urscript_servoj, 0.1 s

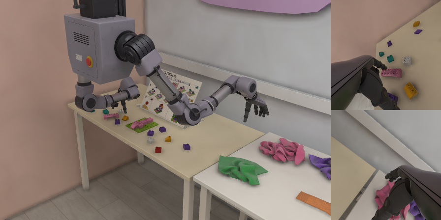R joints 23 23 87 24 -73 -1, 592 -425 195, 0 0 -100, 100 0 0, 96, tips 15 -12 123, 26 105 124, 5 106 125, -16 106 122, -40 102 103. L joints -10 -5 100 -41 -97 99, 314 351 58, 0 0 -100, 21 -98 0, 70, tips 15 12 123, 26 -102 126, 5 -44 74, -11 -40 66, -27 -38 59. Torso joints 528. Base. Camera -762 -1237 910, 62 67 -41, 73 -68 1
servoj([0.3958, 0.4079, 1.5246, 0.4125, -1.2785, -0.0194]) # right
rq_move(0) # right
set_thumb([0.015, -0.012, 0.123]) # right
set_index([0.026, 0.105, 0.124]) # right
set_middle([0.005, 0.106, 0.125]) # right
set_ring([-0.016, 0.106, 0.122]) # right
set_little([-0.040, 0.102, 0.103]) # right
servoj([-0.1679, -0.0867, 1.7387, -0.7191, -1.6880, 1.7356]) # left
rq_move(70) # left
set_thumb([0.015, 0.012, 0.123]) # left
set_index([0.026, -0.102, 0.126]) # left
set_middle([0.005, -0.044, 0.074]) # left
set_ring([-0.011, -0.040, 0.066]) # left
set_little([-0.027, -0.038, 0.059]) # left
set_torso([0.528])
set_base([0.000, 0.000, 0.0000])

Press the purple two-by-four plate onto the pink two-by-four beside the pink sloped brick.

set_index([0.026, -0.105, 0.124]) # left
set_middle([0.005, -0.044, 0.073]) # left
set_ring([-0.012, -0.040, 0.066]) # left
set_base([0.000, 0.000, -0.0002])
